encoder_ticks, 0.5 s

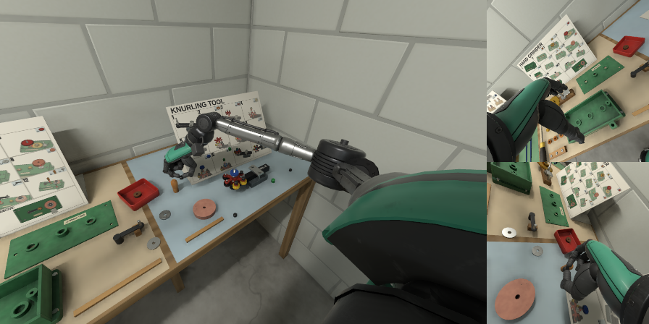R joints 64 47 -60 84 85 -61 -26, 571 -181 952, 0 0 -100, 59 80 0, 2, tips 18 34 106, 19 57 108, 7 45 64, -10 42 57, -22 41 52. L joints 39 61 -14 130 58 -97 41, 439 264 1102, 0 0 -100, -100 0 0, 96, tips 15 12 123, 21 -106 124, 4 -106 125, -13 -107 122, -28 -104 102. Torso joints 300. Base. Head -38 34. Camera 100 -54 1370, 61 -51 -61, -61 -79 4
2780,2587,1368,3008,3017,1350,1753,2,18,34,106,19,57,108,7,45,64,-10,42,57,-22,41,52,2492,2741,1893,3523,2708,941,2510,96,15,12,123,21,-106,124,4,-106,125,-13,-107,122,-28,-104,102,300,0,0,2048,1620,2438

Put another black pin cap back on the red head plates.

2732,2702,1447,2926,3193,1249,1433,0,18,36,104,19,53,106,7,45,64,-10,43,57,-21,41,52,2495,2740,1893,3523,2709,939,2511,96,15,12,123,21,-106,124,4,-106,125,-13,-107,122,-28,-104,102,300,0,0,2048,1621,2437
